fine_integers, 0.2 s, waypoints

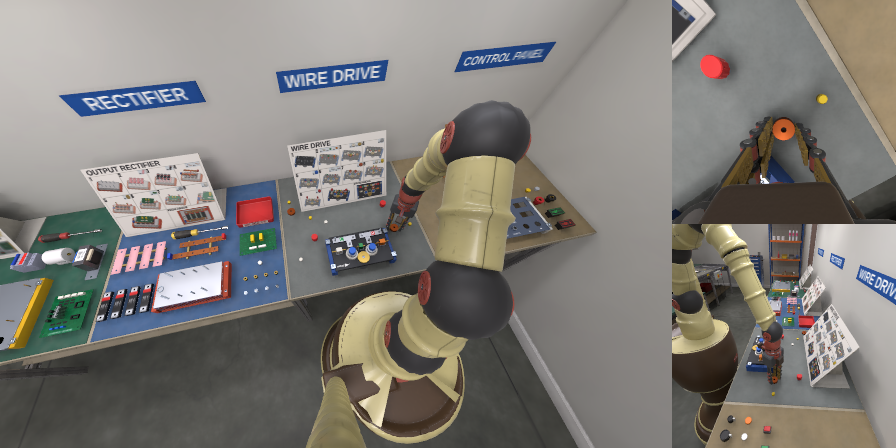R 467 -193 876, 0 0 -100, -58 -81 -1, 35. Base. Camera 42 174 1730, 50 -12 -86, -23 -97 0
46669,-19328,87637,-29868,9590,-48,3495,0,0,0

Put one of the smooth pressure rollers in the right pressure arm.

46669,-19328,88637,-29860,9578,-75,2528,27,-35,6
